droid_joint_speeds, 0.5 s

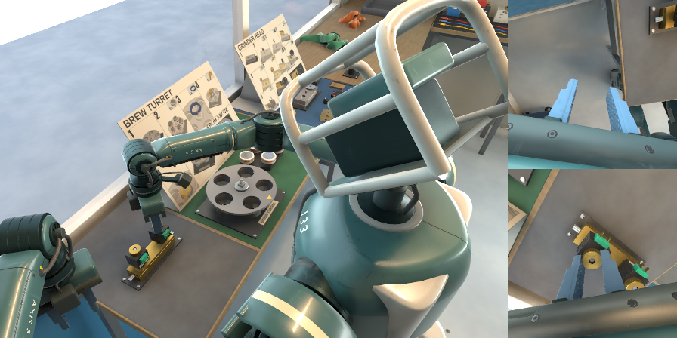R joints 87 -6 -83 61 -97 94 6, 496 92 99, 1 1 -100, -87 49 0, 23. L joints 109 73 -97 114 -81 99 -154, 391 341 170, 0 1 -100, -26 -97 -1, 40. Torso joints 355. Base. Camera -30 390 761, 46 -60 -66, -79 -61 0

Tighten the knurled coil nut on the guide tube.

[-0.02, -0.01, 0.03, 0.00, -0.05, 0.02, 1.96, 0.87, 0.00, 0.00, 0.00, 0.00, 0.00, 0.00, 0.00, 0.63, 0.000, 0.000, 0.000, 0.000]
